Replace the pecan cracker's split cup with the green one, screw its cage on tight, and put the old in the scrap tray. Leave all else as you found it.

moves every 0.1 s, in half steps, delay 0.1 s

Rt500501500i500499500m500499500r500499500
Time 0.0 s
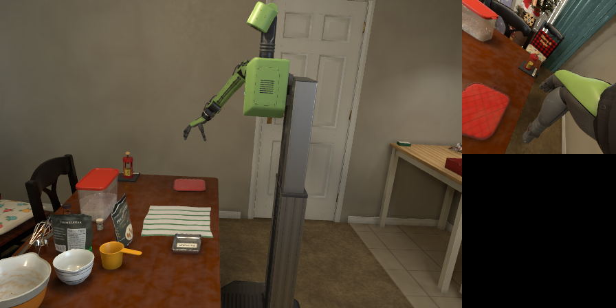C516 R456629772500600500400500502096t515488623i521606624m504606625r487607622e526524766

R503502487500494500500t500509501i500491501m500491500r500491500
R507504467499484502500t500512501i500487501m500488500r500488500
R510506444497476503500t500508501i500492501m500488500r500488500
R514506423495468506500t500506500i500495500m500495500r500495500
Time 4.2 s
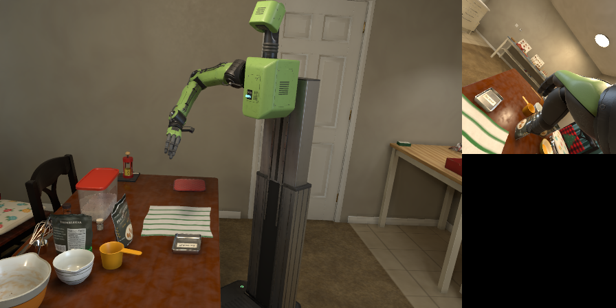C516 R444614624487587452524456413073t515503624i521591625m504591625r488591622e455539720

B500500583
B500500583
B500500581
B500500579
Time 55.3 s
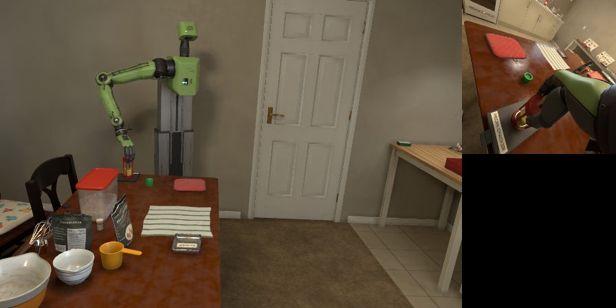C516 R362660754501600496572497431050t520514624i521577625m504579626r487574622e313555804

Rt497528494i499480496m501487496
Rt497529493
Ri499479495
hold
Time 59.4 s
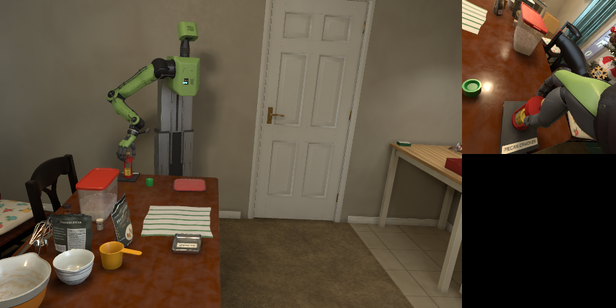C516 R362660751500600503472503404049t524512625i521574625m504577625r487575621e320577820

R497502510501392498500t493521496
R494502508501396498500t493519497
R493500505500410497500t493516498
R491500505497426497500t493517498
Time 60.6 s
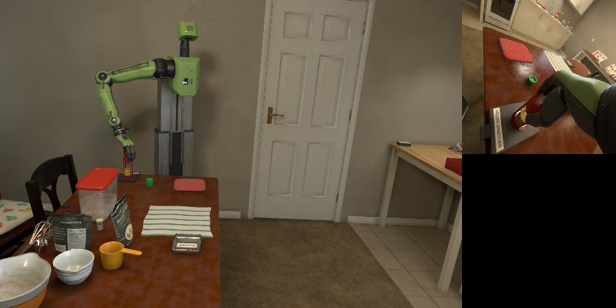C516 R361660754502600496577496436049t523516624i522578625m504581626r487575622e313554803

Rt496513498i499490498m500492498r500497499
R495500496499502502500t499504500i500497500m500497500r500499500
R495498496502504501500t500499500i500501500m500501500r500501500
R497500495503510500500t500498500i500502500m500502500r500503500
R497502495503518500500t499497500i500503500m500503500r500504500
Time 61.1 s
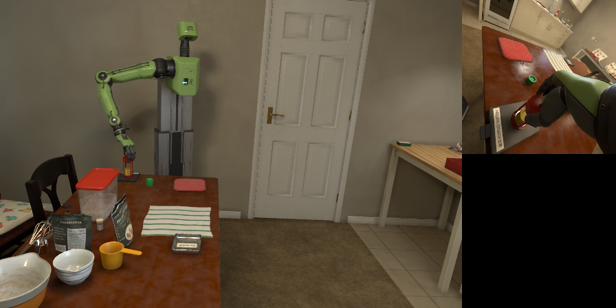C516 R361660754501600498573498432053t524514624i522581626m504583626r487577622e313554802

R499504494506534502500t499496500i499503500m500504500r500505500
R502502494509554505500t495492500i499506500m500506500r500510500
R505502494507568504500t494494500i499505500m500503499
R504500495505578504500t494496500i500503500m500500499
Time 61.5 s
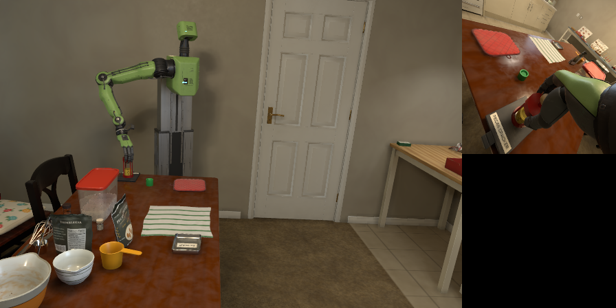C516 R361660753499600503538503407066t519507625i521588626m504588625r487587622e313557807

R501500496500590503500t496499500
R498500496499600502500
R498500496498604499500t498500500
R497500495500606500500
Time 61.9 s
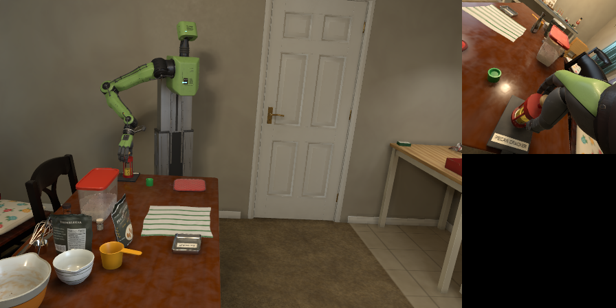C516 R361660752501600503473503404066t516506624i521588626m504587625r487588622e319575819

R495498493502606501500
R495498496502606501500
R494500498500606503500
R493500499498606506500
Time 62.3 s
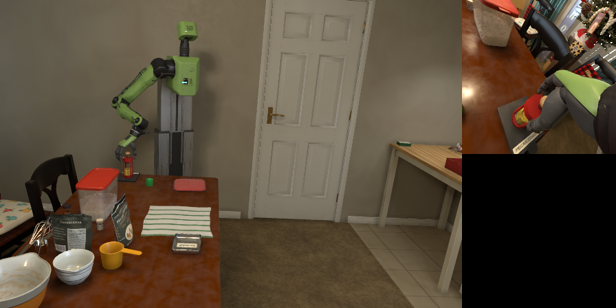C516 R360660752503600501411504454066t515506624i521588626m504587625r487588622e335596820

R494500501495600509500
R497500500494588511500
R497500500495554509500
hold
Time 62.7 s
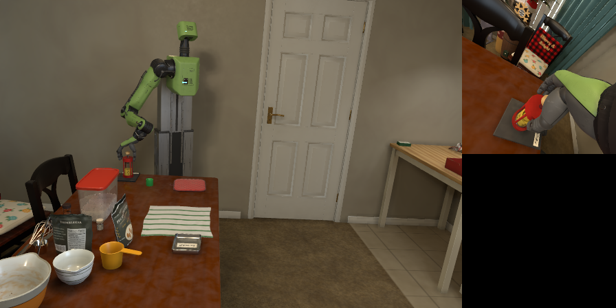C516 R360660752497600497401498514066t515506624i521588626m504587625r487588622e349605813

hold
hold
R500500500500498500500t500504500i500497500m500496500r500496500
Rt500511500i500489500m500489500r500489500
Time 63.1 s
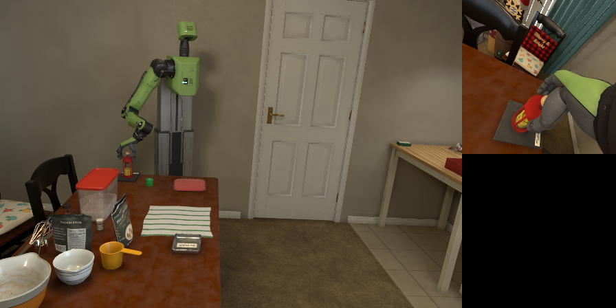C516 R359660752497600497401497515065t515507625i521587626m504586625r487587622e348605813

R501500498501496498500t500502500i500498500m500497500r500495500
R500500500503494500500t500504500i500501500m500502500
R499500502504486498500t501511499i499499500m500503500
R498500499505470497500t501520498i499492500m500498500
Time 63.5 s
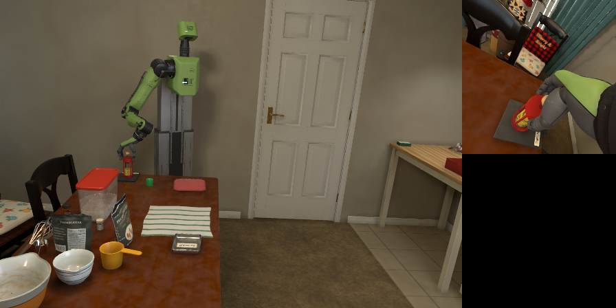C516 R360660752499600499400499505057t516511624i521582626m504583625r487582622e348604813

R498500499505442494500t500520497i499492499m500496499
R499500502504416493500t500524496i500489498m500491499r500496500
R499498504502400494500t498524496i500490498m500492499r500493500
R499498504501394496500
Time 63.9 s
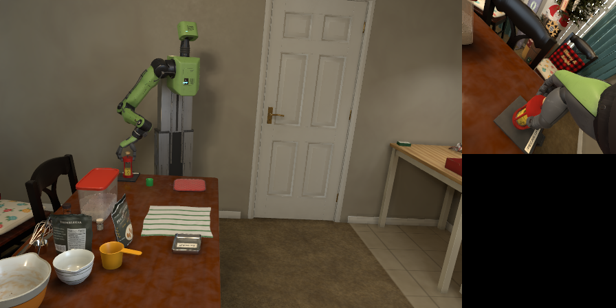C516 R360660751503600502417504444050t521511625i521575625m504578625r487577622e336596820

R502500504498392499500t495525495i500493499m501496499
R505500507500392500500t496526495i500493499m501495499
R504500508500394500500
R501500508500394500500t495525496i500492499
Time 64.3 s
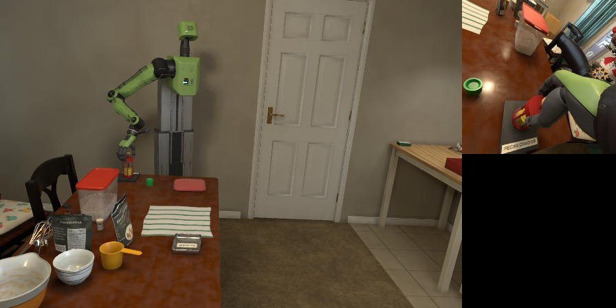C516 R362660752500600503473503404050t522512625i521576625m504578625r487575622e320577820

R499502507501394498500m500494499
R496500507501396498500t495523496
R495500506498410499500
R493500505495426496500
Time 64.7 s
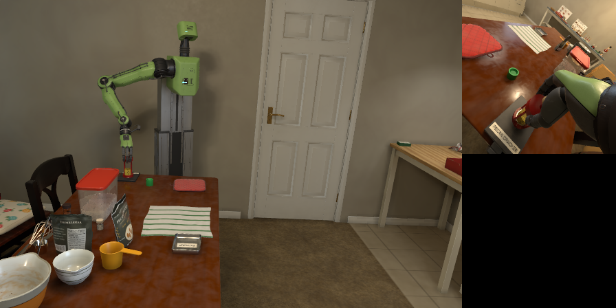C516 R362660753499600501551501414050t521513625i521577625m504580625r487575622e313559808

R491500505493438496500t496521496
R492498504488446498500
R493498502491464498500i499487498m500490498r500496499
R496498499496484499500
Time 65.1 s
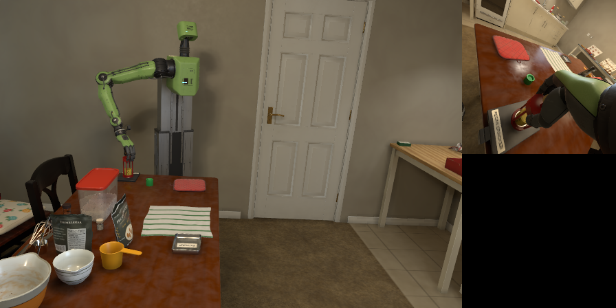C516 R361660754502600495576495436050t521515624i521579626m504582626r487575621e313555804

hold
Rt496519497i499486497m500488497
R497500497
hold
Rt497514498i499489498m500491498r501498500
R497500497500502500500t499505500i500496500m500497500r500499500
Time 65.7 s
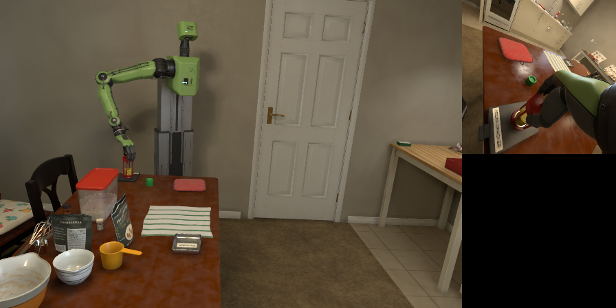C516 R361660754501600495577496436050t521515624i521579625m504581626r487575621e313554804

R497498497503504500500t500499500i500501500m500501500r500501500
R498500496503508500500t500498500i500502500m500502500r500502500
R498502496504516501500t500497500i500503500m500503500r500503500
R501504496509536502500t500496500i500503500m500504500r500504500
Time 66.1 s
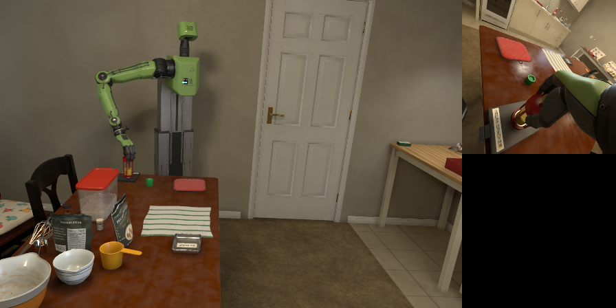C516 R361660754500600498570499428057t522513624i522583626m504585626r487577622e313554803

R504504493510554503500t497493500i499506500m500505499r500511500
R505502494507568504500t495494500i499504500m500502499
R504500495505578504500t495496500
R501498496500590503500t496499500r501502500
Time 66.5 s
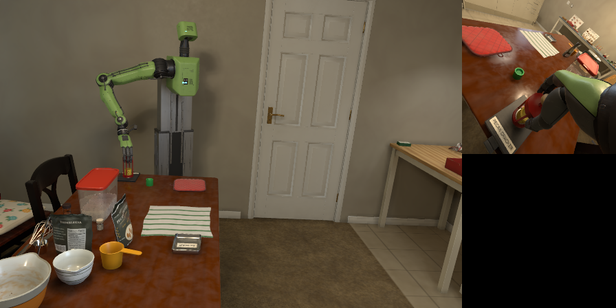C516 R361660753499600504530504405066t517507624i521588626m504588625r487587622e313560809

R498498496499600502500i500499500
R497498497499604502500
R495500496500606500500
R495500493500606500500
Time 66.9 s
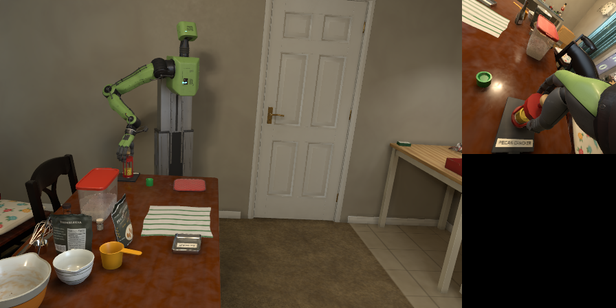C516 R360660752502600503454503412066t515506624i521587626m504588625r488588622e322581821

R495500493502606501500
R494500498500606503500
R494498501499606504500
R494498501495600509500
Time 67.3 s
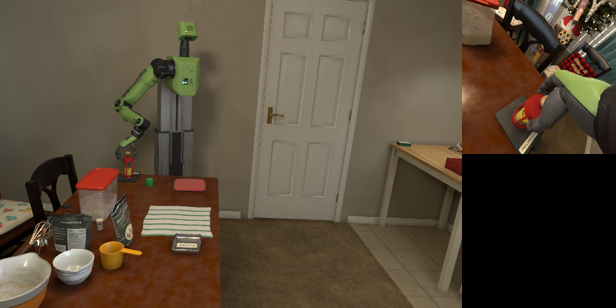C516 R360660752503600500404502473066t515506624i521587626m504588625r488588622e340600818

R496500502494588511500
R497500500496552507500
R497500500497518503500
hold
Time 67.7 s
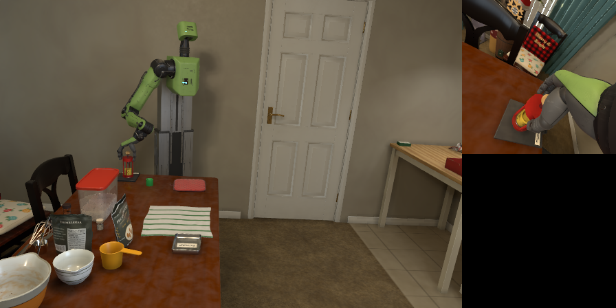C516 R359660752497600496401497516066t515506624i521587626m504588625r488588622e348605813

hold
R498498499500498500500t500504500i500497500m500496500r500496500
R501498498500496500500t499500500i500489500m500489500r500489500
R501498498501496498500t500505500i500499500m500499500r500495500
